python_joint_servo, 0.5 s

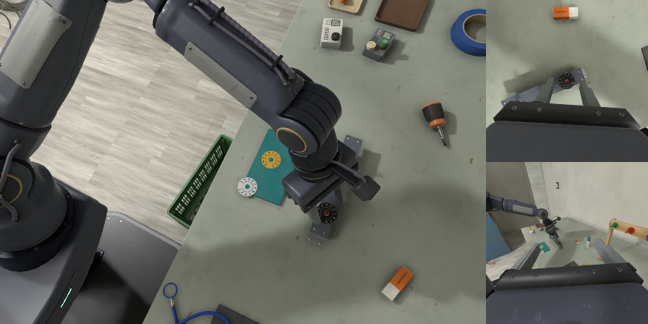R joints -9 -3 -5 135 92 46 43, 383 -38 337, 48 86 -15, 88 -48 3, 110. L joints -117 -45 -124 89 -54 50 161, 526 410 76, 31 -14 -94, -41 -91 0, 50. Torso joints 494. Camera 516 232 677, -25 29 -93, 88 46 -9
right.servo_j([-0.157, -0.050, -0.085, 2.354, 1.612, 0.808, 0.751])
right.gripper.move(0.110)
left.servo_j([-2.036, -0.779, -2.164, 1.559, -0.944, 0.868, 2.810])
left.gripper.move(0.050)
torso.move(0.494)

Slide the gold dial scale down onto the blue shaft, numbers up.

right.servo_j([-0.156, -0.048, -0.085, 2.353, 1.612, 0.809, 0.752])
left.servo_j([-1.569, -0.670, -2.026, 1.859, -0.860, 0.581, 2.693])
left.gripper.move(0.032)
